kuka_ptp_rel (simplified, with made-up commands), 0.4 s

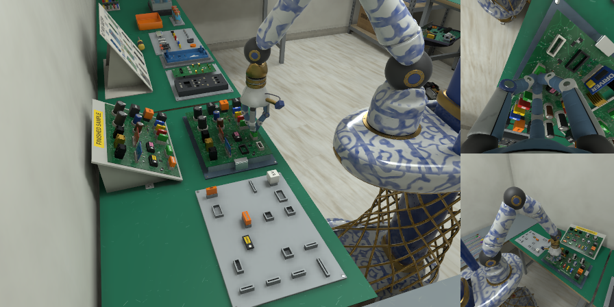R joints 14 28 -6 119 5 32 -33, 440 -130 67, 1 -1 -100, 98 17 1, 0, tips 0 -6 147, 7 4 146, -6 3 146. Torso joints 535. Base. Camera 631 792 697, -10 -78 -62, -99 14 -2

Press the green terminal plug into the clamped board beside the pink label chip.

PTP_REL {A1 -3.47, A2 -4.58, A3 -0.37, A4 -0.76, A5 -1.05, A6 5.29, A7 4.03}
GRIP(31.3)
SET_thumb({thumb_x 0.0, thumb_y -29.5, thumb_z 4.9})
SET_index({index_x 25.4, index_y 14.5, index_z 7.2})
SET_middle({middle_x -27.6, middle_y 17.1, middle_z 6.8})
